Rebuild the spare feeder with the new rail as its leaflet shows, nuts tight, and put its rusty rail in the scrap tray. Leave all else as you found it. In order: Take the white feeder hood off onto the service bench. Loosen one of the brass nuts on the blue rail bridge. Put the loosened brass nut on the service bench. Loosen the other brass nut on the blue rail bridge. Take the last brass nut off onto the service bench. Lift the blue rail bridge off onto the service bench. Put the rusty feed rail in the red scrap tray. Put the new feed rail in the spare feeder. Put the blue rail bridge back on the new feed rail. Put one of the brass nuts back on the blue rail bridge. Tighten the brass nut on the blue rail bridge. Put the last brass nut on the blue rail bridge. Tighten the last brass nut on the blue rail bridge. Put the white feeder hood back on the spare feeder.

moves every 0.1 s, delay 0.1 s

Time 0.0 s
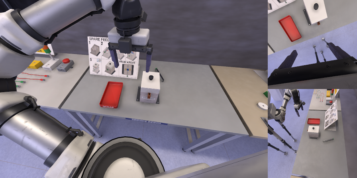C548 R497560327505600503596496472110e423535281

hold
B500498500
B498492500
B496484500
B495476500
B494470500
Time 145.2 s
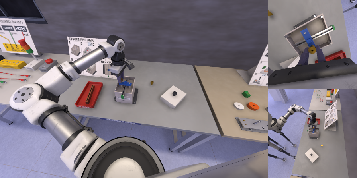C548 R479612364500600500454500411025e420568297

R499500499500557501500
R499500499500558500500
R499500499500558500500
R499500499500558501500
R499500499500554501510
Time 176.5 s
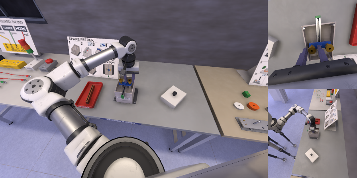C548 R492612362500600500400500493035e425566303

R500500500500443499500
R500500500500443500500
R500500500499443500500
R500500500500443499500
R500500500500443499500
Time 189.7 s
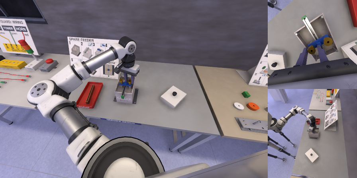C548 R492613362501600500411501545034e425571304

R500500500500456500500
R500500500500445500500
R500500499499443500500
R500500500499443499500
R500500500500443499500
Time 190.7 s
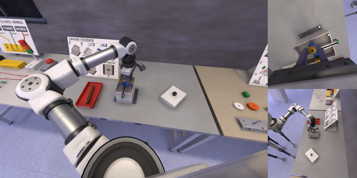C548 R492613362500600500476500403034e425563303

R500500500499443500500
R500500500500444500500
R500500500500444500500
R500500500500443499500
R500499500500443499500
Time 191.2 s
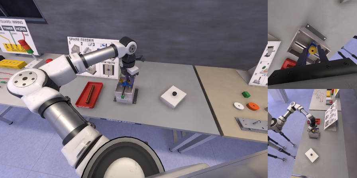C548 R492613362500600500572500430034e426556301

R500500500500443499500
R500500500500443500500e503487497
R500500500499443500500
R500500500499443499500e501496499
R500499500500443500500e499502500
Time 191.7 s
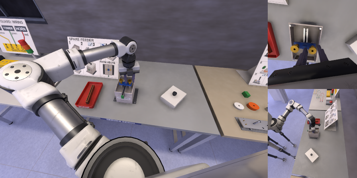C548 R492613362500600500596500528034e427549300

R500500500500444500500
R500500500500444500500e499502500
R500500500500443500500e499502500
R500501500500443499500
R500500500500447499486
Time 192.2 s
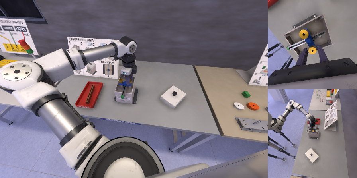C548 R492613362500600500524500597034e427549300

R500499500499466500500
R500500500499487500500
hold
hold
hold
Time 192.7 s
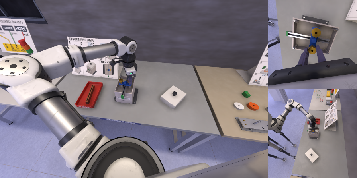C548 R493613362500600500474500596025e428545299

hold
R499500501501500500494
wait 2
R500500501501523500500
R499500501501546500500
R499500501501556501500
R499500501501557501500e495518504
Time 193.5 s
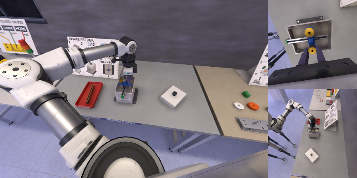C548 R493613362501600500516500599025e427547299

R499500501501557500500
R499500501501557500500
R499500501501557500500
R499500501501557500500
R499500501501557500500
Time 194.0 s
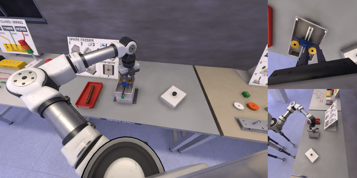C548 R492613362500600499594500535025e426556301

R499500501501557500500
R499499501501557500500
R499499501501557500500
R499499501501557500500e498513501
R499499501501557500500
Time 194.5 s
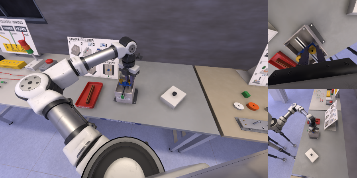C548 R492613362500600499577499437025e425562303

R499499501501557500500
R499499501501557500500
R499499501501557500500
R499499501501556500500
R499499501501556500500
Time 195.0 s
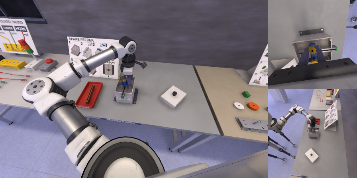C548 R493613362500600499484499401025e425567304

R499499501502557500500e499496498
R499499501502557500500
R499499501502557501500
R499499501501557501500
R499499500501557500500
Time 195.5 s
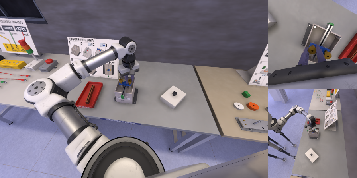C548 R493613362500600500407500464025e425569304

R499499500501557500500
R499499500501553501510
R499499500501534501500
hold
R500500500500502500500
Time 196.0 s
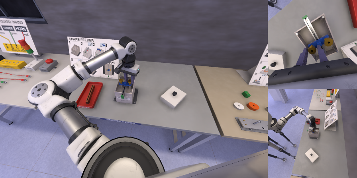C548 R492613362500600500410500544035e425572304

R500500500500496500500
R500500500500477500500e499481496
R500500500500456500500e499473494
R500500500499445499500
R500500500499443499500
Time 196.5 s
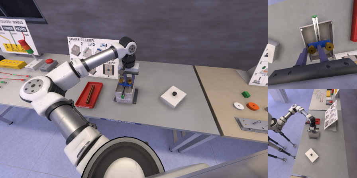C548 R492613362500600500400500503035e425566303

R500500500500443500500
R500500500500443500500
R500500500500443499500
R500500500500443499500
R500500500500443499500
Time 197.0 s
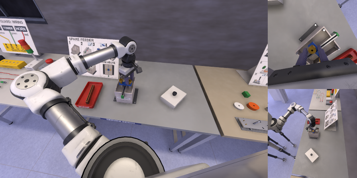C548 R492613362500600500447500415035e425559302

R500500500499443499500e501494499
R500500500499444499500
R500500500500444500500
R500499500500443500500
R501500500500443500500e503488498
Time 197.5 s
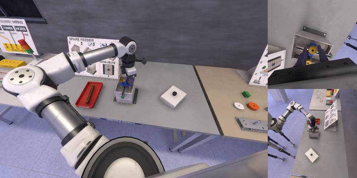C548 R492613362500600500547500412035e426554301

R500500500500443499500
R500500500499443499500e502490498
R500500500499443499500e502493499
R500500500500443500500e499505501
R500500500500443500500e499504501
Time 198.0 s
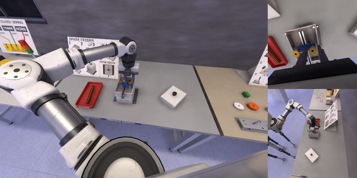C548 R492613362500600500600499497035e427548300

R500500500500443500500
R500500500500443500500e500500500
R500500500500444500500
R500500500499444499500e500499499
R500499500499443499500e499504501
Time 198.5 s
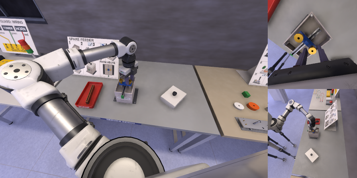C548 R492613362500600500553500585035e427549300

R500500500500443500500
R500500501500447500481e503492499
R500500500500466500500
R500500499500487500500
hold
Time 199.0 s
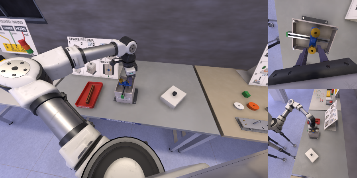C548 R492613362500600500474500597029e428547299

R500500501500500500500
hold
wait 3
R500500501500523500500
R500500501500546500500
R500500501500555500500
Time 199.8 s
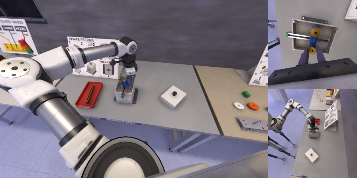C548 R492613362500600500485500599025e427547299

R500500501500556500500
R500500501500557500500
R499500501501557500500
R499500501501557501500
R499500501501557501500e498516504
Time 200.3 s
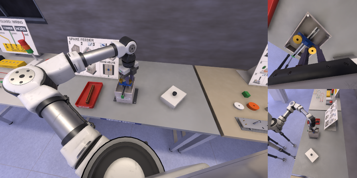C548 R492613362501600500577500564025e426555301

R500500501501556500500
R499500501501556500500
R499500500501557500500
R499500501501557500500
R499500500500556501500
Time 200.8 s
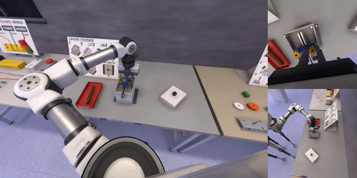C548 R492613362500600500594500467025e425562302

R499500501501556501500
R499500501501557501500
R499500501501554501500
R499500501501544501500
R499500501501533501500
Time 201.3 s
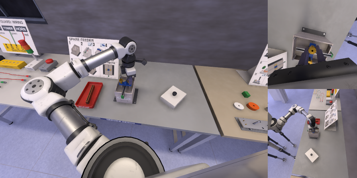C548 R493613362501600500521499402025e425567303

R499500501501528501500e500506501
R499500501501527500500
R499500501501527500500
R499500501501526500500
R500500501501526501500e500498500
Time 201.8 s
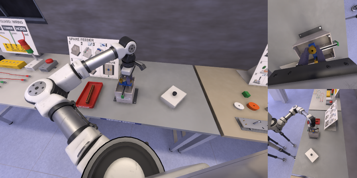C548 R493613362501600500467500405025e425569304

R500500500501526501500e500488498
R500500500500520500500
R500500500500514500500
R500500500500496500500
hold
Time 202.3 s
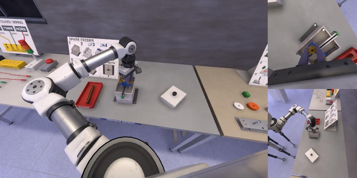C548 R492613362500600500435500424024e425567303

hold
hold
hold
R500500500500499500516
hold
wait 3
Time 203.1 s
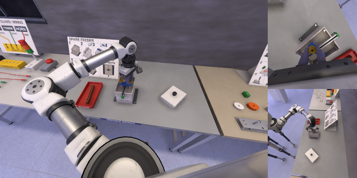C548 R492613362500600500440500420028e425567303

hold
R500495500
R500484500
R505475498501498500500
R517475495502495498500
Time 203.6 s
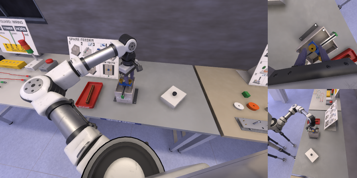C548 R492609362500600500441500419040e425565303

R531482491503489496506
R544491489505479492500
R553499487506471489500
R556504487505468487500
R557508488504467485500e511506514
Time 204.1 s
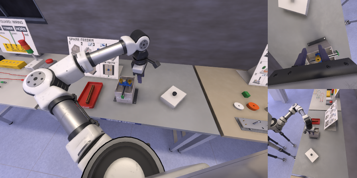C548 R513603357510599510473513405044e429561307

R556511489503467484500
R556514489503468483500
R555516490502469481500
R554519492500469480500
R552522495499470480500e524521523
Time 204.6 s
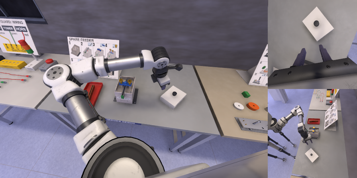C548 R542610351528592527535516408046e437563315

R548524497498474481500e525525522
R539524500499482485500
R527522503499489491500
R516517504500495496500
R508511504
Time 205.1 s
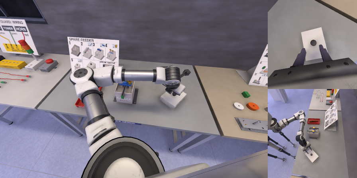C548 R563622350539585536568501426046e449573325

hold
hold
hold
R506513504500500499500
R511525508499500499500
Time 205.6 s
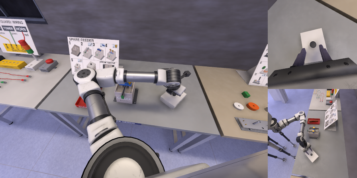C548 R564624351539584537568501426046e451575327

R512527509
R510521508500501500471
R505512505
R502505502
hold
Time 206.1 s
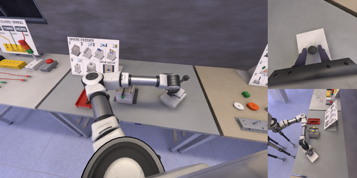C548 R569635355540584536567500426032e455582329

hold
hold
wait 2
R498486500500499500500
R494471501500498500500
R483462502500496500500
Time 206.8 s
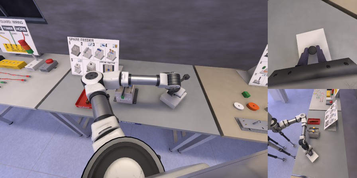C548 R568631355540584536568500427027e455581329

R472459503500493500500
R463461504500490500500
R459466504500488500500
R455470505500487500500
R453473505500487500500
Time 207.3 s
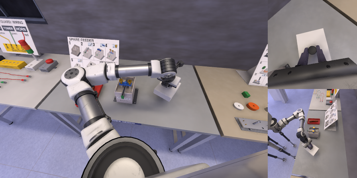C548 R551612357534584542579499439027e444570322

R452475506500487500500
R451477506500488500500
R449479506500488501500
R449480505500487501500
R448482505500487500500
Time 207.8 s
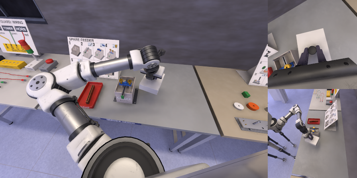C548 R525599360523584549591500458027e428565307

R448485506500487500500
R447488506500487500500
R447490505500488500500
R448496504500490500500
R453503504500493501500
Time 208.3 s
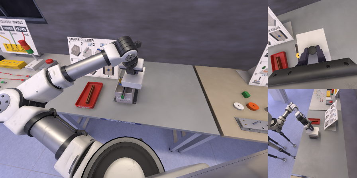C548 R497592363512584553598499480027e416564289

R469513504500496501500
R485521502500498500500
R496523500
R499519500
R500511500
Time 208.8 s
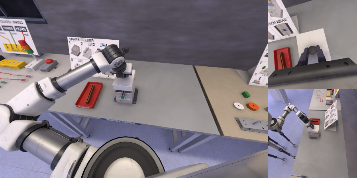C548 R486601364508584553599500485027e411570279

hold
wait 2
R501501500
R501502501
R501504501
R500505501
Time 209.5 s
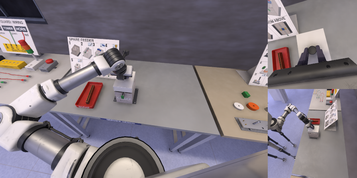C548 R486603364508584553599500485027e411572279

R500506500
R500506500
R500504500
hold
hold
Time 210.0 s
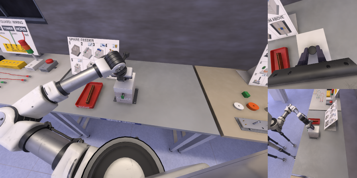C548 R486606364508584553599500485027e410573279

R500501500500500500519
hold
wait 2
R500500500
hold
R500492500
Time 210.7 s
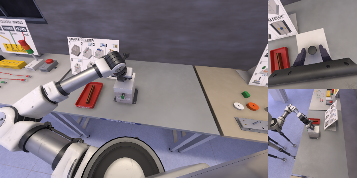C548 R486606364508584553599500485046e410573279

R500480500
R499469495
R498463485
R497465477
R496472473
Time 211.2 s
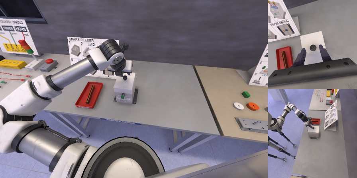C548 R485593360508584553599500485046e410567278

R496481476
R497489482
R499495489
hold
hold
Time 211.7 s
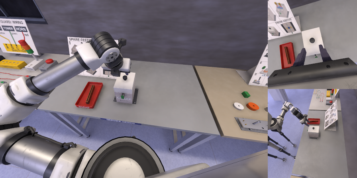C548 R484585351508584553599500485046e409563270

hold
hold
hold
hold
hold
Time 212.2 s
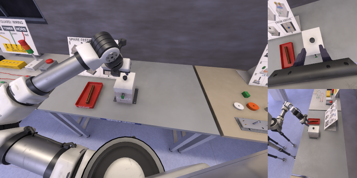C548 R484585351508584553599500485046e409563270

hold
hold
hold
hold
hold
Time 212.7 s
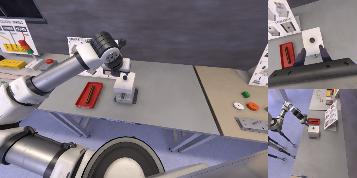C548 R484585351508584553599500485046e409563270

done
